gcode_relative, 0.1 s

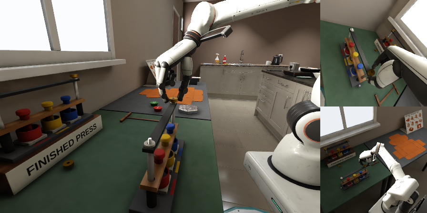R 486 -73 192, 0 0 -100, 88 48 0, 17, tips 22 40 176, 22 95 177, 9 63 99, -14 59 88, -31 58 80. Base. Camera 509 453 337, 4 -94 -33, -100 -4 0

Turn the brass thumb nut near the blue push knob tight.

G91 G1 X0.0 Y0.0 Z0.0 A0.0 B0.0 C0.0 S10.9
M100 (thumb) -6.8 4.2 -0.1
M100 (index) 6.5 -4.5 0.0
